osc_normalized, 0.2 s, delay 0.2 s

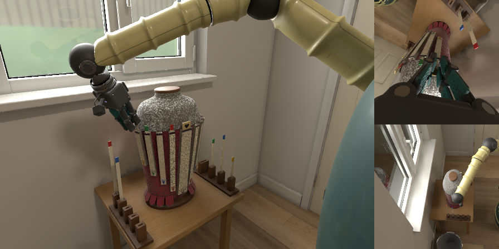R 716 232 378, 15 -48 -86, 94 33 -2, 11. Base. Camera 56 496 627, 75 -56 -35, -60 -80 0

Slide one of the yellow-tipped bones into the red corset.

[0.003, -0.002, -0.013, 0.000, 0.000, 0.000, 1.00, 0.000, 0.000, 0.000]
